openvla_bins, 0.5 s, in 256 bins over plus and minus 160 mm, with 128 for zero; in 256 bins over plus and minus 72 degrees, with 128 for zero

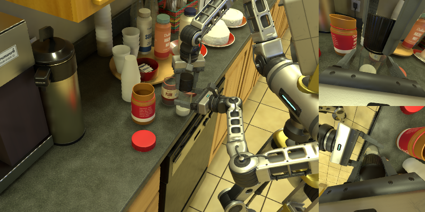R 100 -80 1330, -4 76 65, -98 8 -16, 54. L 93 -40 1372, -84 -21 49, 52 -54 66, 87. Camera 934, 3 -76 -64

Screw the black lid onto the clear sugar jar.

128 123 124 128 129 129 104 171 138 102 128 124 126 202
